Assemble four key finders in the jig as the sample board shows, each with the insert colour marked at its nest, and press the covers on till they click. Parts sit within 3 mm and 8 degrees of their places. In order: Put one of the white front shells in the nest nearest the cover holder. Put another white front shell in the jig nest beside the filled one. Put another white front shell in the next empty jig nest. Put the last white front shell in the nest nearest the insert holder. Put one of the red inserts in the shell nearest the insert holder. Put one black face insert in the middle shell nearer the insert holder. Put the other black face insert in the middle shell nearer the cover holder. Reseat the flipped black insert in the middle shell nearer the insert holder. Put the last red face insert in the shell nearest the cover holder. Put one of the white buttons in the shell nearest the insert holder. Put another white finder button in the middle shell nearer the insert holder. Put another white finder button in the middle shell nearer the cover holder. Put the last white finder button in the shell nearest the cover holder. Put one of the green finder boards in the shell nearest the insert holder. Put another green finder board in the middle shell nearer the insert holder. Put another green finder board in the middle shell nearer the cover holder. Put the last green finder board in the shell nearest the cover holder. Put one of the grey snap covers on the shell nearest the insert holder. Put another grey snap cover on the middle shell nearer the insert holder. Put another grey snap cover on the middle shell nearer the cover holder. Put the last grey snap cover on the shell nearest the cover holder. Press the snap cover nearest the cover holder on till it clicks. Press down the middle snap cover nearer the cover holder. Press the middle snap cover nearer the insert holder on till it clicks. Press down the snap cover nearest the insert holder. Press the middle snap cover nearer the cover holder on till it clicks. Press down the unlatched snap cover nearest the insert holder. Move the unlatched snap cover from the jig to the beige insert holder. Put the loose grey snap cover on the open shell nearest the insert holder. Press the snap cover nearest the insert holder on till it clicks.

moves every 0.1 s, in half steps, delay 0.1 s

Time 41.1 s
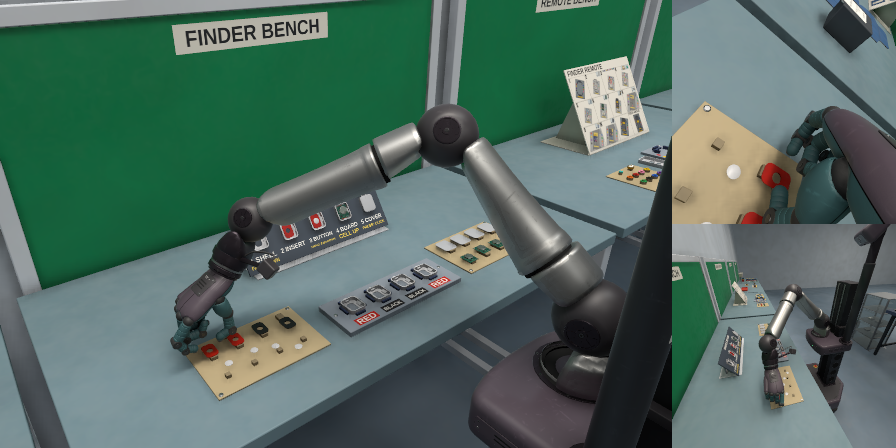C527 R441651429500600500420500440020t516523606i517571608m506543575r491540566l479539559e542564450

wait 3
R504496501
hold
hold
R502502502t500501500i500499500m500500499
R499508504t501503500i501496499m500500498r500501498l500500499
R499514506t500501500i500499500m500500499r499500500l500499500
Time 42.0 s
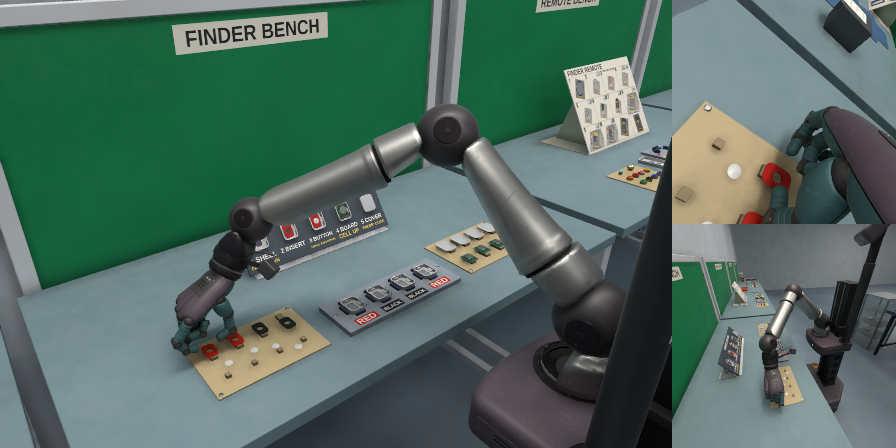C527 R441651429500600500420500440019t516523606i517571608m506543574r491540566l479539559e543564450

R499518504t500503499i500497499m500500499r500500499l500500499
R502516502t500499500i500499500m500500501r500500501l500500501
R502512500t500502500i500497500m500500499r500500499l500500499
Rt500499501i500500501m500500501r500500501l500500501
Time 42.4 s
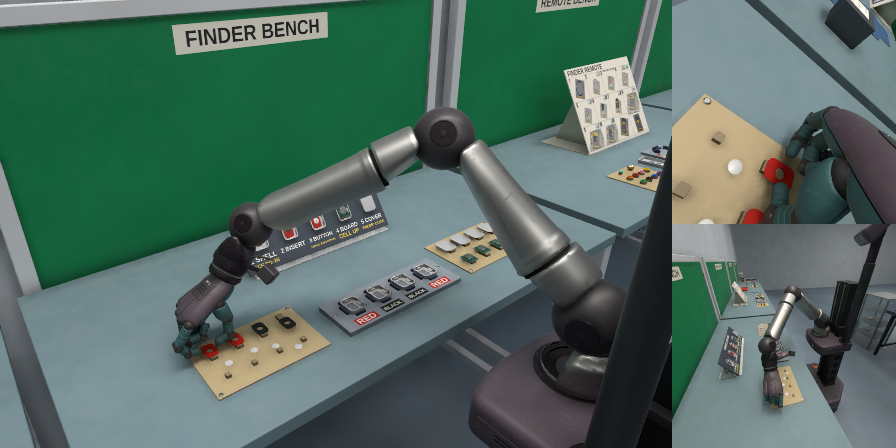C527 R441654430500600500420500440016t517525606i517568607m506543574r490540565l478539559e542565451

R502502500t500503500i500497500m500500499r500500499l501500499
Rt501500500i500499500m500500501r500500501l501500501
Rt501503499i501496499m500500499r500500499l500500499
Rt501504500i501495500m500500501r500500501l500500501
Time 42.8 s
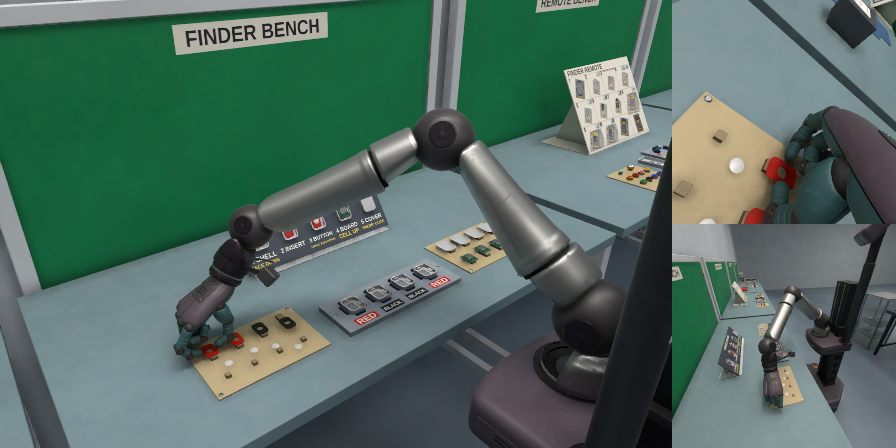C527 R441655430500600500420500440013t517527606i517566607m506543573r490540565l479539559e541566451

hold
Rt500503501i500496501
Rt500500499i500499499
Rt500502498i500497498m500500498r500500498l500500498
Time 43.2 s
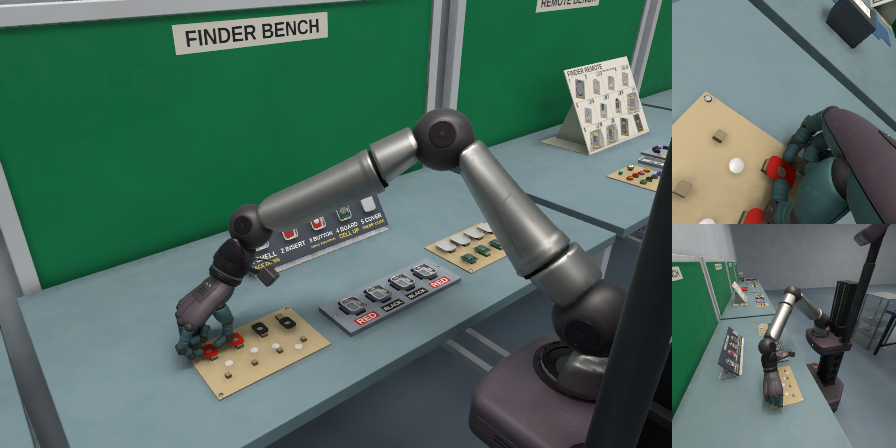C527 R441655430500600500420500440009t517529607i518563608m506543574r490540566l479539560e541566451

Rt500503498i500496497m500500497r500500497l501500497
Rt501505498i501495498m500500497
R504490499t500504498m500500497r500500497l501500497
R506476501t500504498m500500497r500500497
